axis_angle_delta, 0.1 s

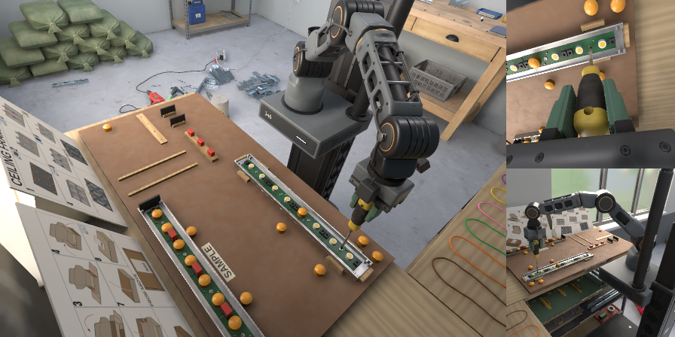R 393 468 206, 0 0 -100, 8 100 0, 31. Base. Camera 850 581 680, -50 -50 -71, -77 64 9

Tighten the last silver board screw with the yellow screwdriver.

position: 0.1 0.1 -0.4; rotation: 0.00 0.00 -1.00 29.5; gripper: 2.1
base: 0.0 0.0 0.0
